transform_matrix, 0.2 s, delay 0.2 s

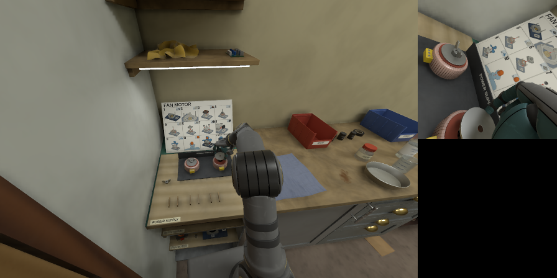R 542 -20 94, 0 0 -100, 81 58 -1, 34, tips 13 7 104, 13 70 105, 5 38 52. Base. Camera 24 142 625, 77 -15 -62, -20 -98 0
matrix: -0.585 0.811 -0.005 0.542 0.811 0.585 -0.002 -0.020 0.001 -0.005 -1.000 0.094; gripper: 0.034; thumb: 0.013 0.007 0.104; index: 0.013 0.070 0.105; middle: 0.005 0.038 0.052
base: 0.000 0.000 0.000

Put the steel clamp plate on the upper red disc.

matrix: -0.580 0.815 0.000 0.543 0.815 0.580 -0.005 -0.022 -0.004 -0.003 -1.000 0.090; gripper: 0.019; thumb: 0.014 0.020 0.103; index: 0.014 0.057 0.104; middle: 0.005 0.037 0.053
